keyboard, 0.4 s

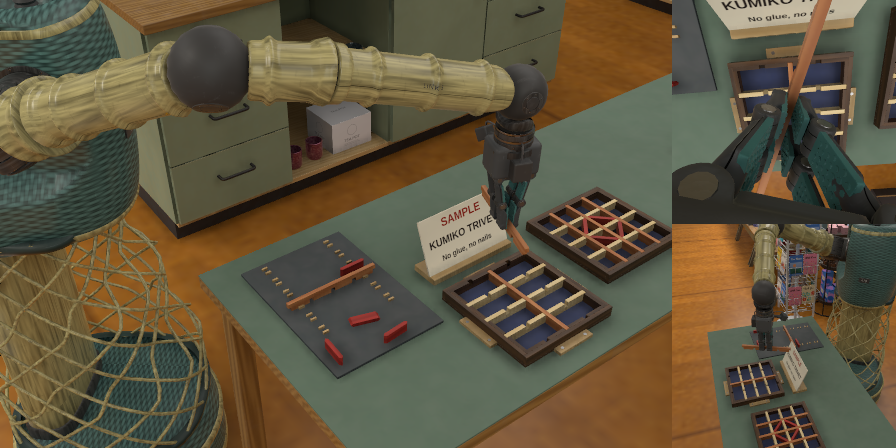R 266 800 1108, 0 100 0, 98 0 22, 7. Base. Camera 982, -2 59 81, 100 3 0

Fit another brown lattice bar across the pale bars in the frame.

> d59 f69 s12 q14 x7
